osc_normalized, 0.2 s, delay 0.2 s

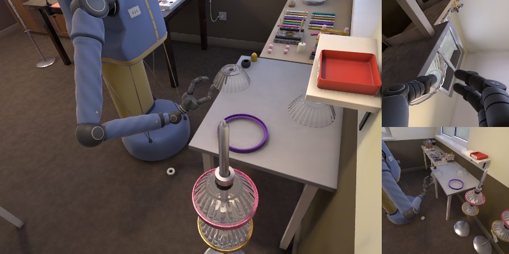R 540 -36 711, 49 66 57, -85 21 48, 34, tips 0 -29 177, 15 28 178, -15 28 178. Base. Camera 1082 -972 1500, -42 56 -71, 85 51 -10

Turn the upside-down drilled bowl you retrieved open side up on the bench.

[0.000, 0.000, 0.000, 0.002, -0.012, -0.002, 0.55, 0.000, 0.000, 0.000, 0.000, 0.000, 0.000, 0.000, 0.000, 0.000, 0.000, 0.000, 0.000]
